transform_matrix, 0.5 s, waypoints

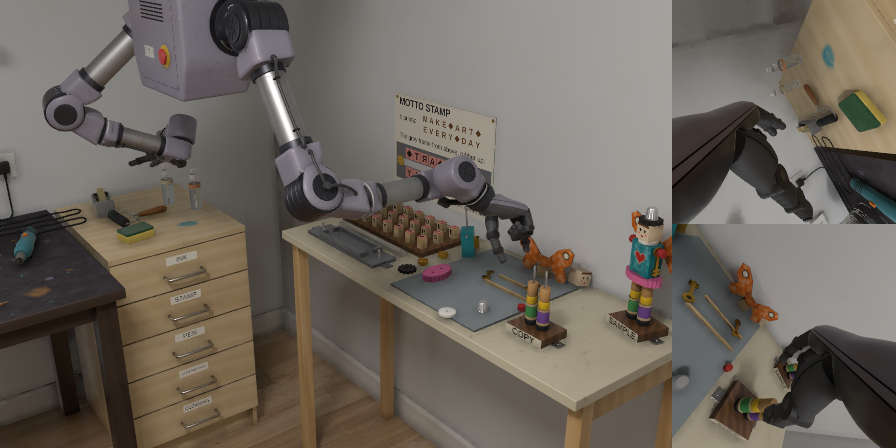R 466 -535 969, 5 -42 -91, 100 0 6, 43, tips 15 7 124, 24 87 126, 5 43 74, -11 40 66, -27 38 59. L 23 484 1012, -69 59 -42, -71 -66 24, 96, tips 15 12 123, 26 -105 124, 5 -106 125, -16 -106 122, -40 -102 103. Base. Camera -693 -1584 1643, 51 77 -37, 83 -56 -3
right matrix: 0.027 0.998 0.053 0.466 0.907 -0.002 -0.421 -0.535 -0.420 0.059 -0.906 0.969; gripper: 0.043; thumb: 0.015 0.007 0.124; index: 0.024 0.087 0.126; middle: 0.005 0.043 0.074; ring: -0.011 0.040 0.066; little: -0.027 0.038 0.059
left matrix: 0.136 -0.713 -0.688 0.023 -0.467 -0.658 0.590 0.484 -0.874 0.241 -0.423 1.012; gripper: 0.096; thumb: 0.015 0.012 0.123; index: 0.026 -0.105 0.124; middle: 0.005 -0.106 0.125; ring: -0.016 -0.106 0.122; little: -0.040 -0.102 0.103
base: 0.000 0.000 0.000

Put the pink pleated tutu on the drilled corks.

right matrix: -0.496 0.821 0.282 0.471 0.762 0.567 -0.312 -0.430 -0.416 0.060 -0.907 0.926; gripper: 0.044; thumb: 0.014 0.006 0.124; little: -0.027 0.038 0.060
left matrix: 0.136 -0.713 -0.688 0.023 -0.468 -0.658 0.590 0.484 -0.873 0.242 -0.423 1.012
